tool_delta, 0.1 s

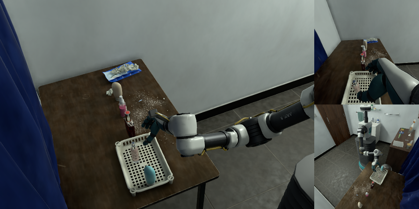R -86 822 727, -61 79 -3, -5 0 100, 71, tips 15 4 124, 21 89 126, 4 89 125, -12 90 121, -27 92 108. Camera 989, -4 68 73, 100 5 0

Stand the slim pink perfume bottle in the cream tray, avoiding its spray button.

R501500499500500500499t500500500i500500500m500500500r500500500l500500500
